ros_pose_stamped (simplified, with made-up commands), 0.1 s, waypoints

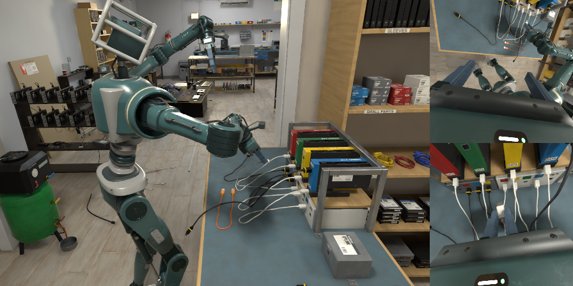R 434 -367 1006, 55 -27 -79, -45 -89 -1, 15. L 453 10 1330, -9 -43 -90, -59 -71 40, 110. Base. Camera -287 -1109 1514, 51 77 -39, 83 -56 -3
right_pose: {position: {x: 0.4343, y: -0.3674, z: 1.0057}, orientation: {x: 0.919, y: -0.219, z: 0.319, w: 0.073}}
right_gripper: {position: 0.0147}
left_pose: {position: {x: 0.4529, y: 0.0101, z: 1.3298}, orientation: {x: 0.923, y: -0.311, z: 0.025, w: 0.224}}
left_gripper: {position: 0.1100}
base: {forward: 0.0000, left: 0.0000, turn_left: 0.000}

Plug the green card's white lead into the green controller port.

right_pose: {position: {x: 0.4222, y: -0.4313, z: 0.9539}, orientation: {x: 0.913, y: -0.244, z: 0.317, w: 0.082}}
right_gripper: {position: 0.0000}
left_pose: {position: {x: 0.4529, y: 0.0098, z: 1.3293}, orientation: {x: 0.923, y: -0.311, z: 0.024, w: 0.224}}
base: {forward: 0.0001, left: 0.0002, turn_left: 0.000}
